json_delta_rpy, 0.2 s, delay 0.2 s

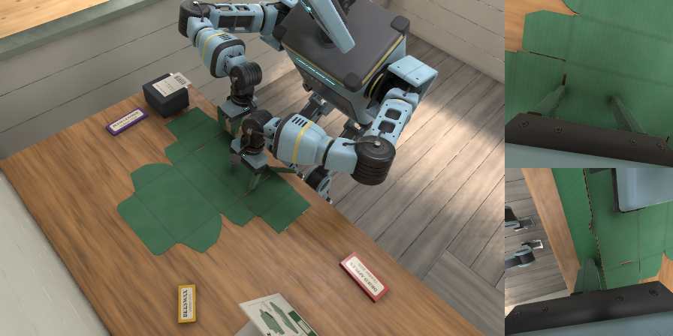R 481 -56 62, 17 0 -99, 99 3 17, 0. L 563 73 17, 23 0 -97, 1 -100 0, 83. Base. Camera 1018 525 939, -44 -40 -81, -73 68 7

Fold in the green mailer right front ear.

{"right": {"position": {"x": -19.4, "y": -14.9, "z": -10.4}, "rotation": {"roll": 0.6, "pitch": 0.9, "yaw": -2.9}, "grip": 0.01}}
